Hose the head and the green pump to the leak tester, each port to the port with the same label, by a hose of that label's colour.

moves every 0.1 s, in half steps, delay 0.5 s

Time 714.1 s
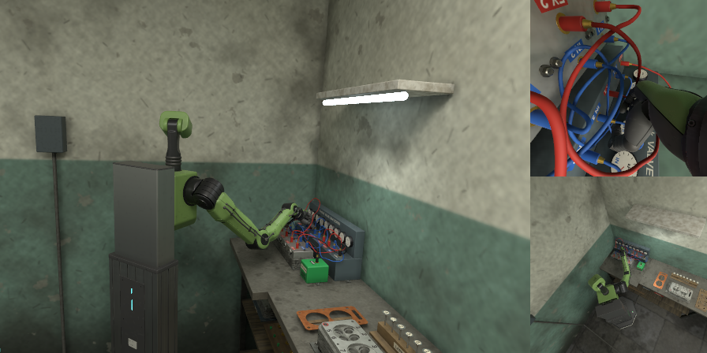C510 R571638703584555501499499600015t517525607i517568608m507544574r490541566e494633621

R481478398494516502500
R500490392491518499500
R530520408493518498500
R558550430497518499500
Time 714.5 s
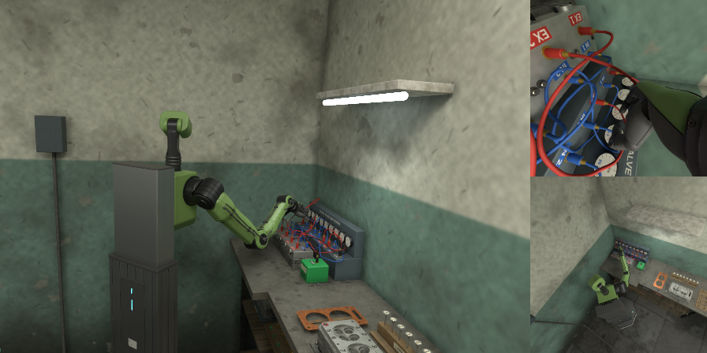C510 R562629701583556502498498600014t517527607i517568608m507544574r490540566e493635621

R576570453501514497500
R579574467504510499500
R562560478504506499500
R542538486501504497500
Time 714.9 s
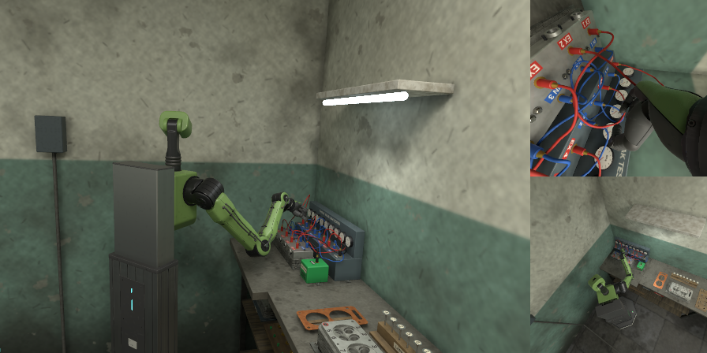C510 R561627681582556491509502600014t517527607i517568608m507544574r490540566e497638607

R521518494
R510504498
hold
R500500500
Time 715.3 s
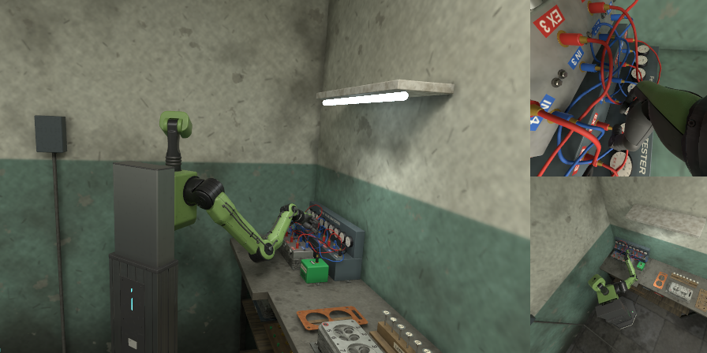C510 R576641673582556485517500598014t517527607i517568608m507544574r490540566e501638597

hold
hold
R506504500501502502500
R511508500501504504500
